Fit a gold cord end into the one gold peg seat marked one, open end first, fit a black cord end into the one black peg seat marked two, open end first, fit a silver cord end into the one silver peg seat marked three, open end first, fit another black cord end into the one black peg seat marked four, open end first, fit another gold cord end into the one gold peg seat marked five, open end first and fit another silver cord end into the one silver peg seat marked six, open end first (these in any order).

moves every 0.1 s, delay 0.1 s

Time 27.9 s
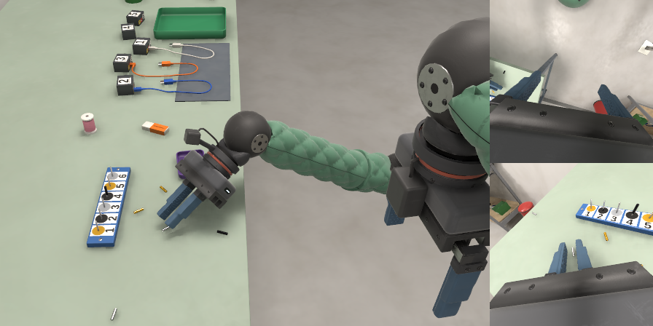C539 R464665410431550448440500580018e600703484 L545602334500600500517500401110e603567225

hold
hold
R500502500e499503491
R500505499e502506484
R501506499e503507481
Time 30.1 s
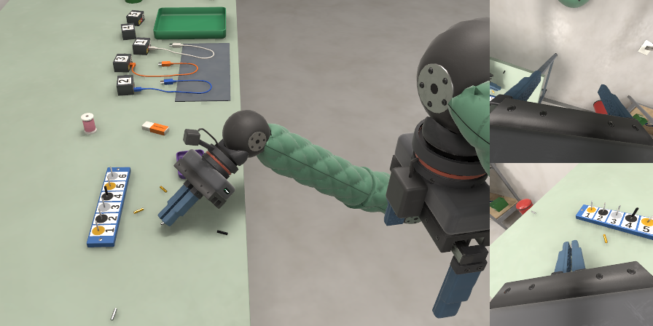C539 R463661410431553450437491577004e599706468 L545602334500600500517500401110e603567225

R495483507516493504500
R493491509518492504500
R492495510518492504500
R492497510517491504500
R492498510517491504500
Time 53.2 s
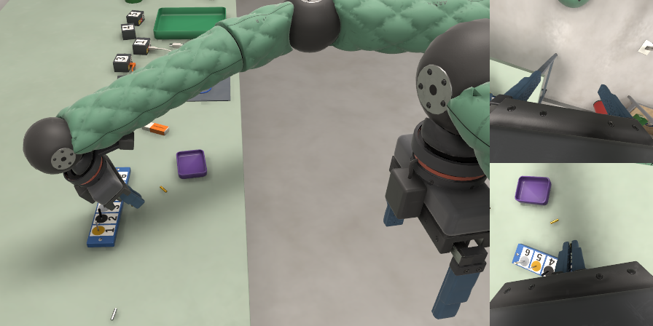C539 R451662422541586530552505415004e535592473 L545602334500600500517500401110e603566224

R494490494497504519500
R494496493497504519500
R493498493496505519500
R494497493495505520500e505498516
R494496494495505520500e505498515
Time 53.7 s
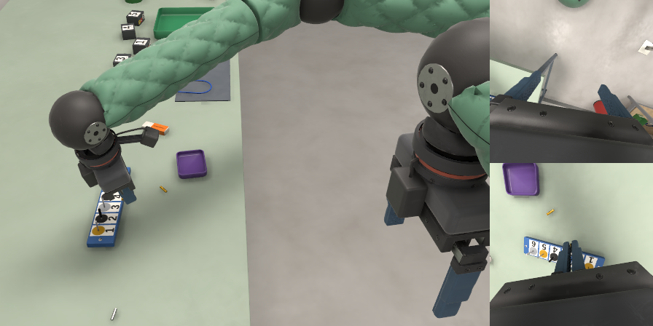C539 R448658419512596524542517411004e538586486 L545602334500600500517500401110e603567224

R495496493495504520500e503500511
R494498492495504519500
R493497493494505519500
R493497493493505519500
R494498493493504519500
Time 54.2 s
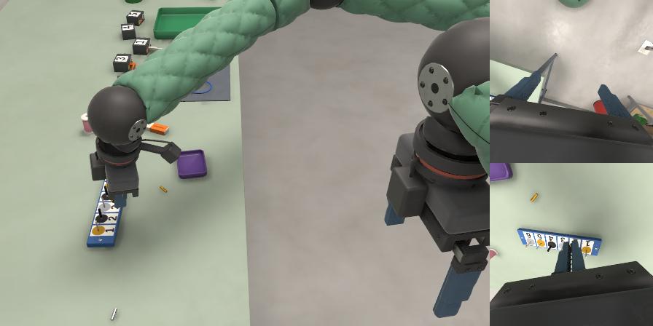C539 R444657415479597516527521406004e542583497 L545602334500600500517500401110e603567225

R494498492493504519500
R494497492493504519500e502507506
R494497493493504518500e502506505
R493496492492504518500
R493498493492503518500
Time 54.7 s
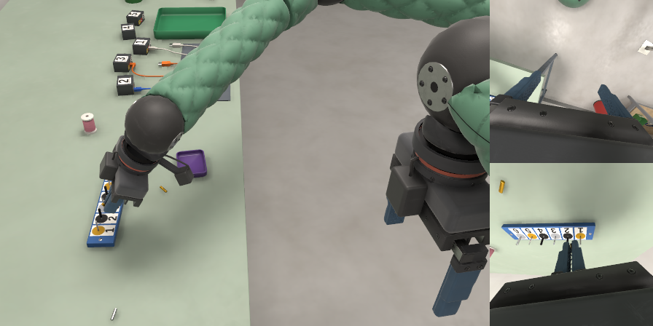C539 R440656411449586507513516402004e546585505 L545602334500600500517500401110e603567225

R493498493492503519500
R495500494491503519500
R496501495491503518500
R497503497493502514500
R499503497495501510500e499514497
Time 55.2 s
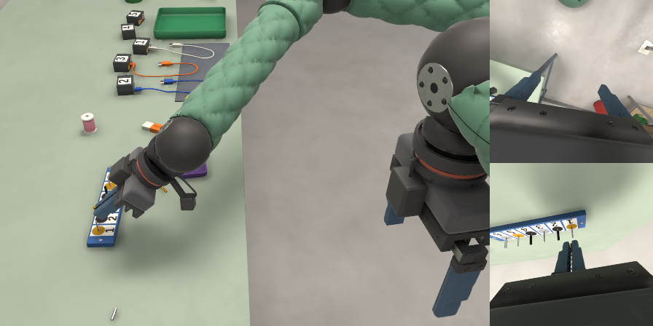C539 R436657408425566500504504400004e548592510 L545602334500600500517500401110e603567225

R500502499
hold
R501501500
hold
hold
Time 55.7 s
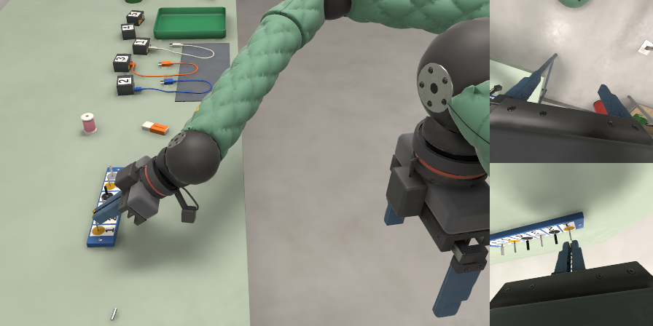C539 R435658407419559498503500400004e549595511 L545602334500600500517500401110e603566224

hold
hold
hold
R501497499
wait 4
R501499500
R501500500
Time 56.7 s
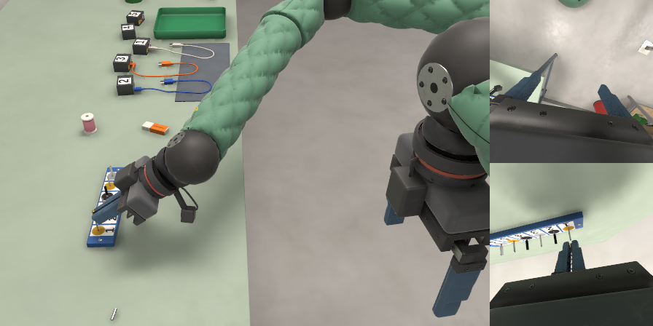C539 R435658407419559498503500400004e549595511 L545602334500600500517500401110e603566224

R501502499
R501502499
R501501500
R501501500
R502501500
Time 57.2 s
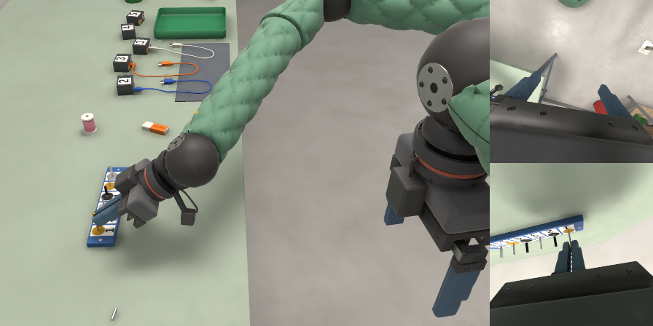C539 R435660407419559498503500400004e548596510 L545602334500600500517500401110e603566224

R502502500
R501503500
R501504500
R501503500
R501503500
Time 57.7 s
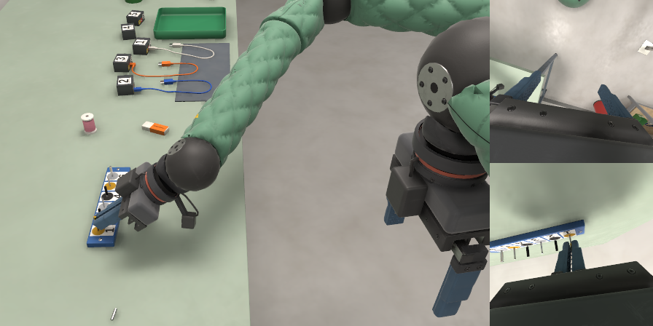C539 R435662407419559498503500400004e548598510 L545602334500600500517500401110e603566224

R501504500
R501504500
R502503500
R502501500
R501500500
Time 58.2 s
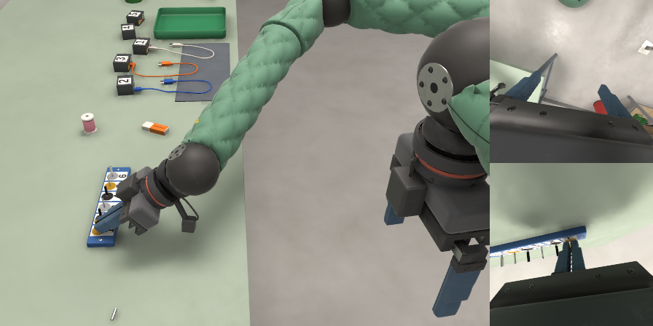C539 R435664407419559498503500400004e548599510 L545602334500600500517500401110e603566224

hold
hold
R501500500500500500500
hold
hold
R501498500
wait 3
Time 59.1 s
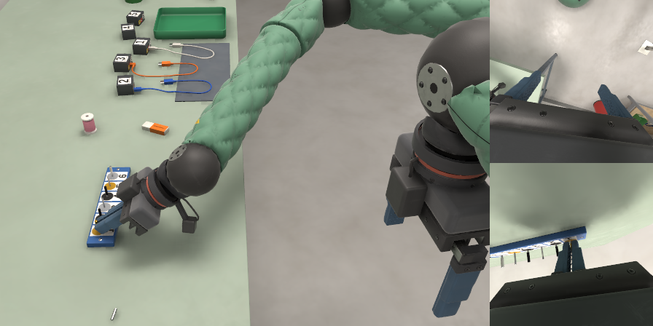C539 R435664407419559498503500400004e548599510 L545602334500600500517500401110e603566224

R501498500500500500510
R501498500500500500509
hold
hold
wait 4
R502496500
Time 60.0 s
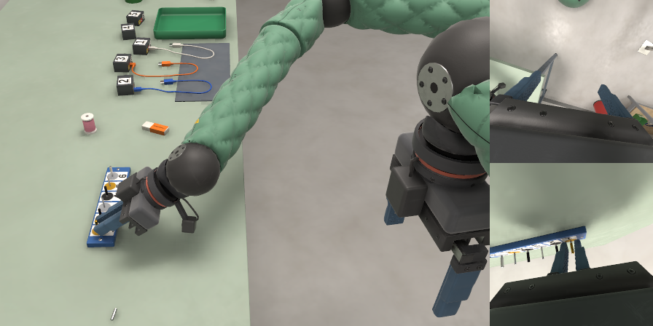C539 R435664407419559498503500400013e548599510 L545602334500600500517500401110e603566224

R502491500
R504483503
R508477507 L501499500
R515476514e506490512 L498500501502498500500
R523478521e511489520 L493503503505495499460
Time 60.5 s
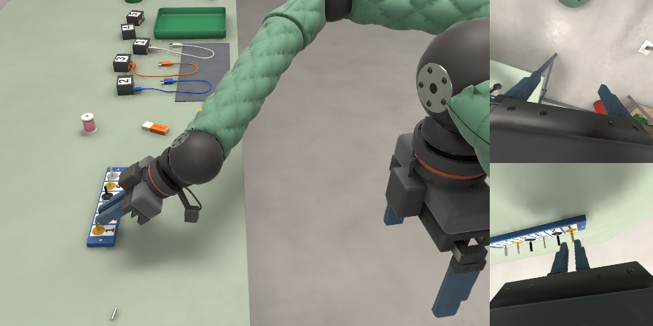C539 R437658409419559498503500400013e550597512 L545602334500600500517500401110e603566224

R530482528 L486507506508490498460
R536484534 L478512509510487498460
R538485536e525496535 L469517511511486497500
R540485538e528494536 L463521513512486496460
R540486537e530495536 L460522513512486496460
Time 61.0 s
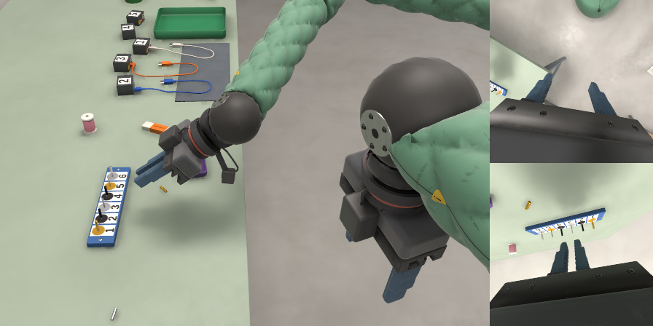C539 R454649424419559498503500400013e561592530 L533609339503599516536514408060e601573225

R541485539e533497537 L458523514512485495469
R541484538e536498536 L457523514512486495500
R540484538e536497532 L457523514512486495500
R541485537e539498533 L458524513511486494500
R541484537e541499531 L457523513512486493500
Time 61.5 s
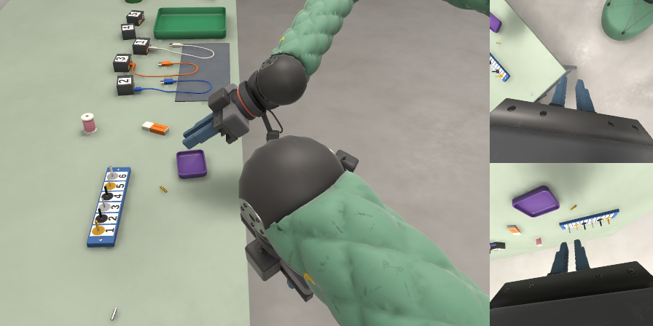C539 R475643444419559498503500400013e581589551 L511621346506592538560527425018e593584231

R540484537e543500530 L457522513511487492500
R541485538e546501528 L457524513512487491500
R541484538e549499527 L456523514511487491500
R541485537 L457524513511488491500
R540484537 L457522513511488491500
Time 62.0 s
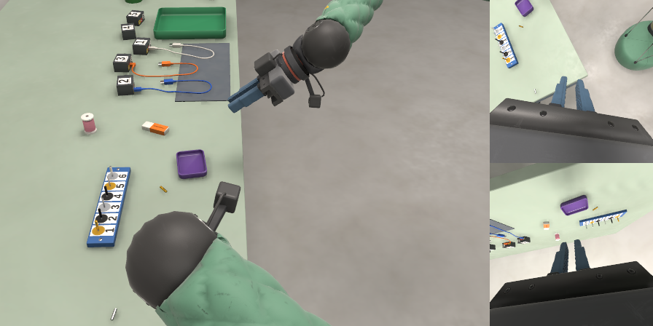C539 R496635464419559498503500400013e608589568 L488634354510582556580527446018e583597242

R540484537 L458522513511488490500e477528537
R540484536 L458522513511489489500e475525542
R540484537 L458523513511490489500e475525546
R541485537 L458525513511490489500e476527550
R541484537 L460527512510490488500e476526555
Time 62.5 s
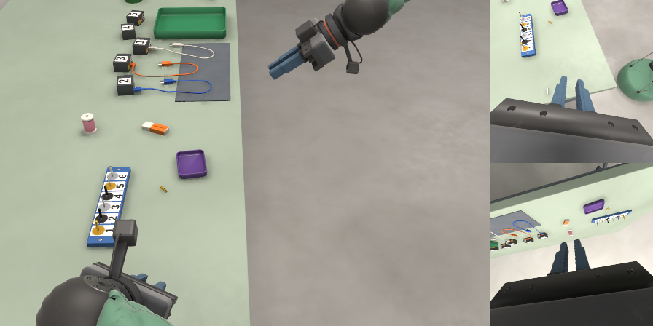C539 R517628484419559498503500400013e640592579 L466646361513567573593518468018e573610259

R539485535 L466528510510490487500e479525554
R538486535 L472529509510491488500e482524553
R532487529 L482527505508493491500
R527489524 L489523504506496493500
R519492516 L495516500503498496500
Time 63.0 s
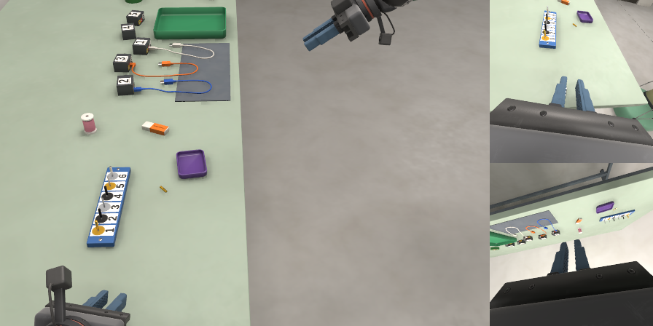C539 R535621501419559498503500400013e675596582 L451661365513552585599502483018e565621281

R512494510 L499508501
R505496504
R503498501
hold
hold
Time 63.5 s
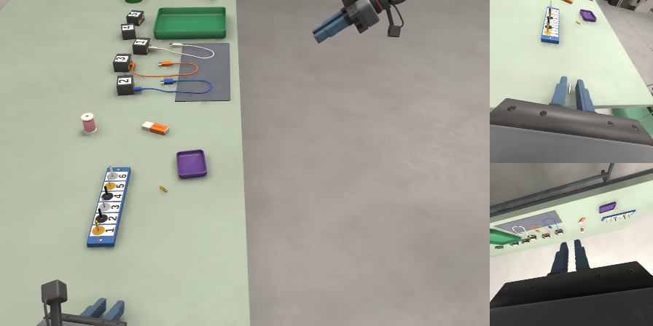C539 R540620505419559498503500400013e685597581 L449665366514550586599500484018e564625285

L502498499
R501498499
R501498499
R501498499
R501498498
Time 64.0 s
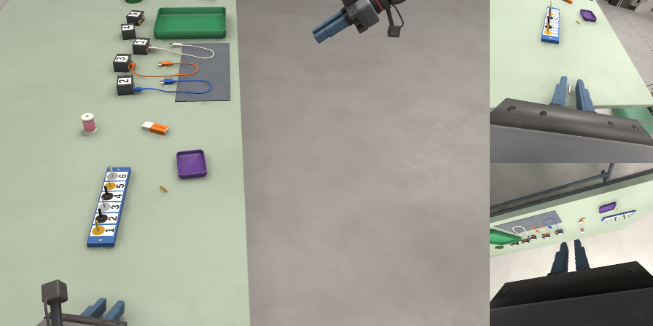C539 R539620505419559498503500400013e685597581 L449665366514550586599500484018e564625285

hold
hold
hold
L501502500
L501505500
L502506500
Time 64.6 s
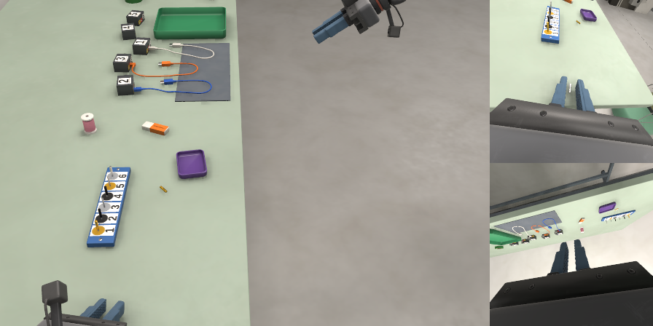C539 R539620504419559498503500400013e685597581 L449666366514550586599500484018e564625285

L502504499
L502502499
L502500499
L502499499500500500482
hold
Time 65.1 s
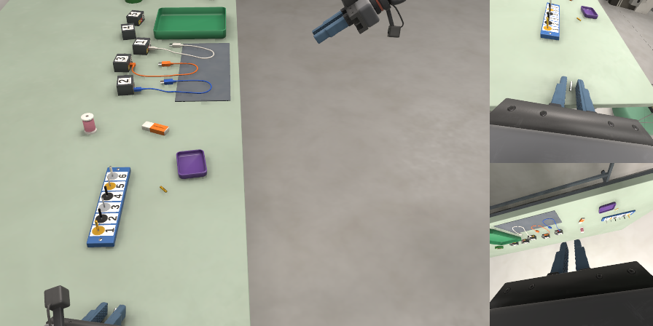C539 R539620504419559498503500400013e685597581 L449668366514550586599500484018e564626286

hold
hold
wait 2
L501495500499500501500
L501489501498500502500
L501479504495501506500
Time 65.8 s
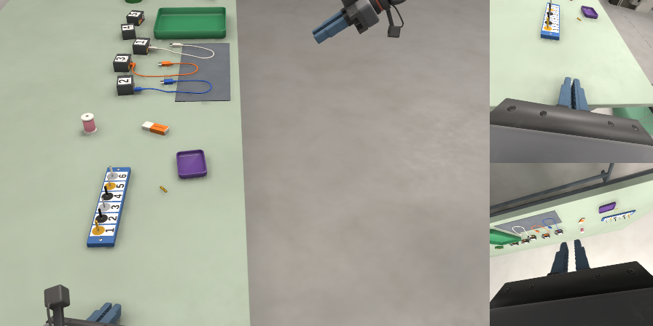C539 R539620504419559498503500400013e685597581 L449667366514551585599500484004e564626286

L500474508492502510500e494478500
L499476514489504513500
L498482518487504515500
L497491522486505515500
L495495523486505514500
